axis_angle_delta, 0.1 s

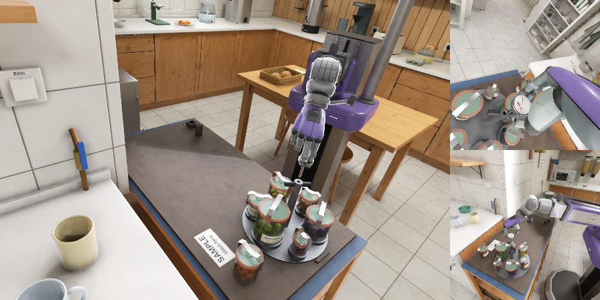R 648 201 276, 0 0 -100, 94 35 0, 33, tips 16 21 122, 24 69 124, 6 69 122, -8 28 64, -17 31 56. Base. Camera 1294 390 674, -69 -48 -54, -63 77 11

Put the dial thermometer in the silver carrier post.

position: 0.0 0.0 0.0; rotation: 0.92 -0.40 0.05 0.1; gripper: 1.8; thumb: 0.0 1.6 -0.4; index: -0.1 -1.0 -0.2; middle: 0.0 -0.6 -0.2; ring: 0.0 0.0 -0.1; little: 0.0 0.0 0.1
base: 0.0 0.0 0.0
